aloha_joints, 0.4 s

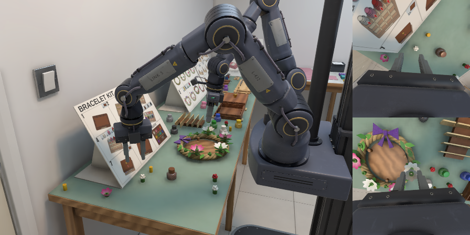R joints -37 29 -11 123 -27 33 35, 365 -67 106, 13 3 -99, 26 -97 0, 30. L joints 18 34 2 87 -17 54 -62, 508 340 103, 4 -11 -99, -82 -57 3, 39. Torso joints 504. Base. Camera 111 1046 549, 32 -88 -36, -94 -34 -1
[0.314, 0.585, 0.042, 1.526, -0.301, 0.940, -1.084, 0.36, -0.640, 0.498, -0.187, 2.151, -0.479, 0.575, 0.604, 0.27, 0.504, 0.000, 0.000, 0.000]

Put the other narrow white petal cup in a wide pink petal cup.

[0.467, 0.750, 0.121, 1.145, -0.295, 1.140, -1.512, 0.36, -0.640, 0.498, -0.187, 2.152, -0.479, 0.575, 0.604, 0.26, 0.504, 0.000, 0.000, 0.000]
